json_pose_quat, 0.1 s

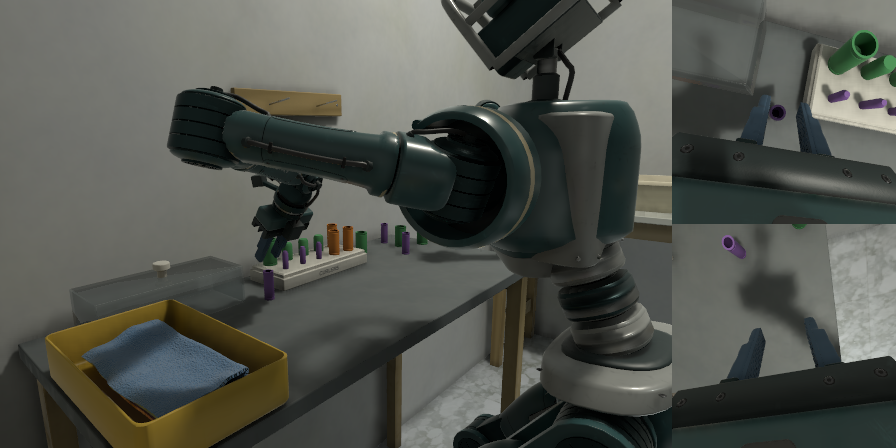R 352 -370 183, 24 0 -97, 1 -100 0, 47. L 506 181 101, 56 1 -83, 1 -100 0, 32. Base. Camera -237 741 345, 68 -70 -20, -72 -69 -2
{"right": {"position": [0.352, -0.370, 0.183], "rotation": [0.000, -0.992, -0.004, -0.123], "gripper": 0.047}, "left": {"position": [0.506, 0.181, 0.101], "rotation": [0.002, -0.956, -0.006, -0.294], "gripper": 0.032}, "base": [0.000, 0.000, 0.000]}

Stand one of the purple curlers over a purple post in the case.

{"left": {"position": [0.505, 0.186, 0.097]}}
